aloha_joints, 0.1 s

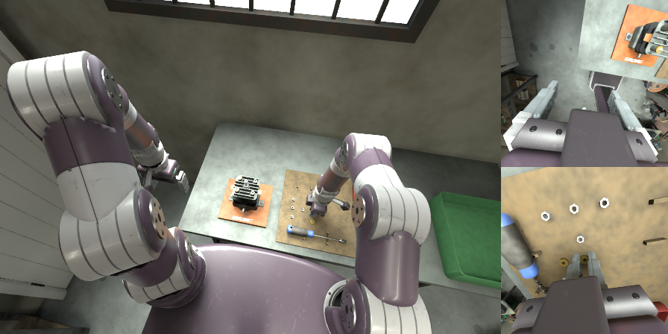R joints -5 62 32 78 0 7 -86, 428 -159 823, 0 0 -100, 100 0 0, 16. L joints 31 3 38 116 0 25 -31, 300 333 1084, -1 0 -100, 0 -100 0, 94. Torso joints 859. Base. Camera 12 15 1722, 54 11 -84, 21 -98 0
[0.541, 0.045, 0.655, 2.016, -0.002, 0.432, -0.536, 1.00, -0.079, 1.086, 0.553, 1.368, -0.001, 0.131, -1.496, 0.17, 0.859, 0.000, 0.000, 0.000]

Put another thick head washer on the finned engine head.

[0.541, 0.045, 0.655, 2.017, -0.001, 0.431, -0.537, 1.00, -0.085, 1.001, 0.561, 1.433, -0.001, 0.143, -1.489, 0.00, 0.859, 0.000, 0.000, 0.000]
